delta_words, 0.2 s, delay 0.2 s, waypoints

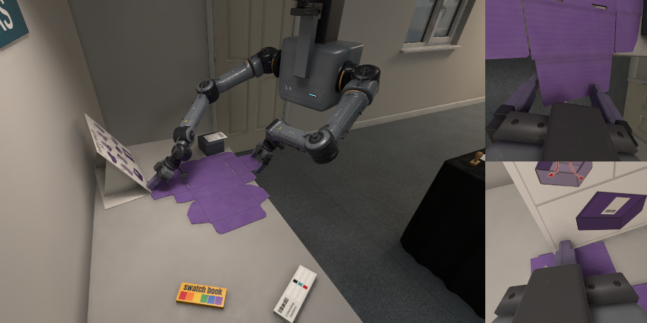R -400 733 910, -69 66 -29, -39 0 92, 0. L 82 746 1127, -43 89 18, -22 -29 93, 94. Base. Camera 760, 1 55 84, 100 -2 0

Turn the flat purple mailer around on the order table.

R left 5 down 3 near 4 tipaway 0 L left 3 up 2 away 6 tipaway 1 B500500500
